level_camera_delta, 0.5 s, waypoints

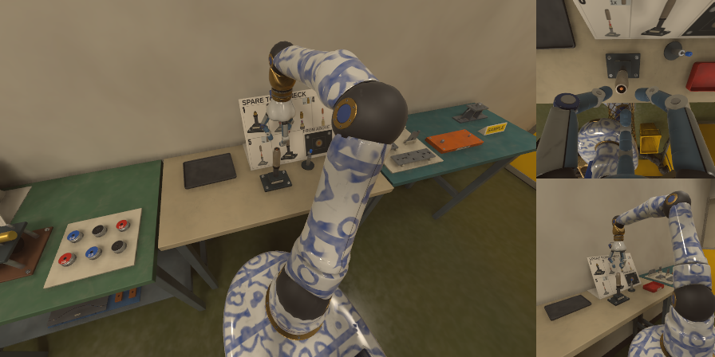R 39 446 563, 0 100 0, 97 0 -25, 36, tips 0 -30 146, 21 12 146, -21 12 146. Base. Camera 677, 0 76 65, 100 0 0

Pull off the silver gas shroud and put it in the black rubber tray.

R493581496500500499503t500503501i503502501m497502501 B500500500
